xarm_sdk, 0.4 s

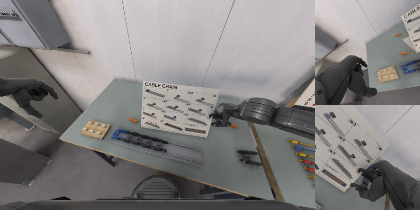R 386 -323 163, 0 -1 -100, 99 -11 0, 35, tips 16 11 124, 17 77 125, 7 45 62, -10 43 56, -22 42 51. L 327 402 338, 1 0 -100, -100 0 -1, 49, tips 15 -3 124, 15 -90 125, 6 -43 74, -10 -40 66, -21 -39 60. Base. Head 0 48. Camera 68 0 625, 67 0 -74, 0 -100 0
right.set_servo_cartesian([386.2, -322.7, 163.2, -179.9, 0.5, 83.4])
right.set_gripper_position(311)
right.move_thumb(16.0, 11.3, 124.3)
right.move_index(16.6, 77.5, 125.4)
right.move_middle(6.6, 45.2, 62.5)
right.move_ring(-10.0, 42.7, 55.9)
right.move_little(-21.8, 41.9, 50.6)
left.set_servo_cartesian([326.9, 402.1, 338.3, -179.6, 0.2, -89.8])
left.set_gripper_position(432)
left.move_thumb(15.0, -3.0, 124.5)
left.move_index(15.3, -90.3, 125.5)
left.move_middle(6.3, -43.3, 74.3)
left.move_ring(-9.8, -40.0, 66.2)
left.move_little(-21.5, -38.8, 59.6)
base.move(0.0, 0.0, 0.0)
head.move(0.0, 48.0)

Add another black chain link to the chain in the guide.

right.set_servo_cartesian([388.9, -215.8, 208.5, -179.6, 1.1, 73.9])
right.set_gripper_position(176)
right.move_thumb(19.4, 45.3, 116.8)
right.move_index(19.4, 43.8, 115.5)
right.move_middle(6.6, 44.8, 62.7)
right.move_ring(-10.1, 42.9, 55.7)
right.move_little(-21.4, 41.9, 50.6)
left.set_servo_cartesian([327.8, 402.6, 337.5, -179.7, 0.2, -89.8])
left.move_thumb(14.7, -3.2, 124.5)
left.move_index(15.3, -90.1, 125.5)
left.move_middle(6.3, -43.3, 74.4)
left.move_ring(-9.9, -40.1, 65.7)
left.move_little(-21.3, -38.7, 59.6)
head.move(0.0, 47.9)
